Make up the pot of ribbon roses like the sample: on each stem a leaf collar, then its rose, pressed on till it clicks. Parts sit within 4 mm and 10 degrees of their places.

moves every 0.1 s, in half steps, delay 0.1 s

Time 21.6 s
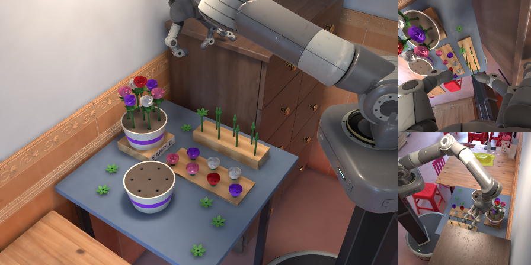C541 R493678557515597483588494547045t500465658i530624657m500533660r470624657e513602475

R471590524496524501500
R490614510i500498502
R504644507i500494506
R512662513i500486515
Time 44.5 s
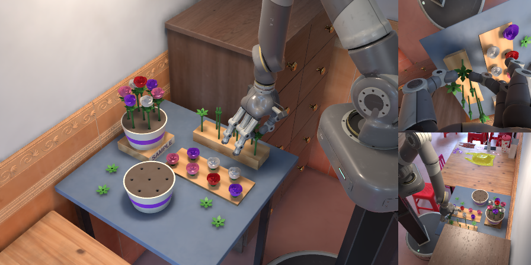C541 R543730515496600498415495447020t500474658i530599674m500518660r470599674e552566491

Rt500493500i500521485m500512500
Ri500514489r500514489
hold
Rt500499500m500501500
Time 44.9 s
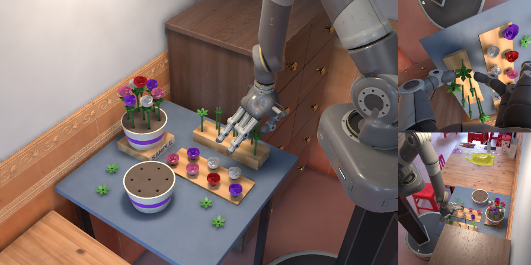C541 R543730515495600498415495447038t500468658i530624658m500530660r470621660e552566491

hold
hold
R500498500t500497500m500503500
R500490500
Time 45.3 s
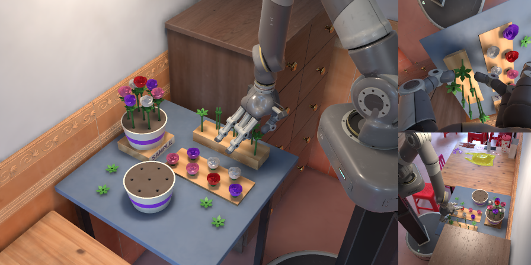C541 R543730515495600498415495447039t500468658i530625657m500530660r470624657e552566491

R500476500
R499452496e496470443
R493436487e503462424
R478454455499496499500e501470428
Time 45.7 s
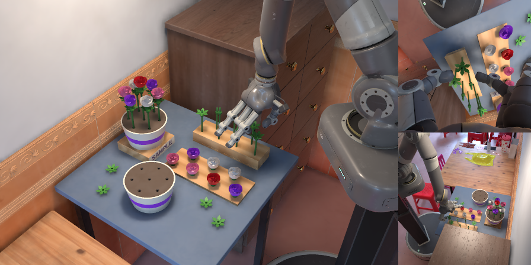C541 R542722515495600498415495447045t500465657i530625657m500533660r470624657e552562484

R462486424499494499500e489484442
R454524409499492499500e471504469
R451550406500492500500
R451560406500492500500
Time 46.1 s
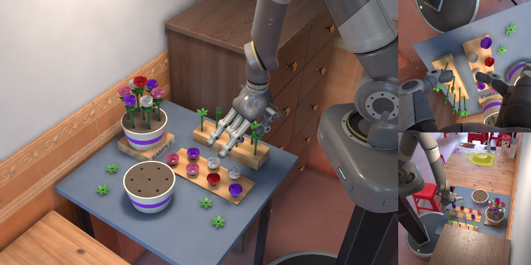C541 R534722498496600497418495443045t500465657i530625657m500533660r470624657e550558472

R454560406500492500500
R452560405499492501500
R451560406499492501500
R451558409499492501500
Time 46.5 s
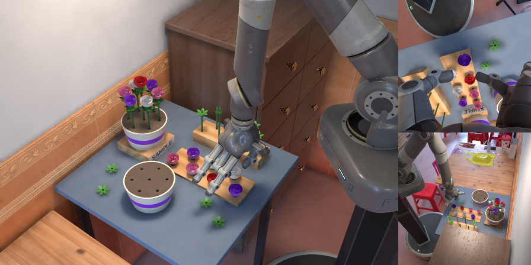C541 R524736477497600497421496439045t500465657i530625657m500533660r470624657e540567476

R451556409499492501500e451564527
R458548419500494503500e456558517
R467538438500494503500e462548503
R477526458
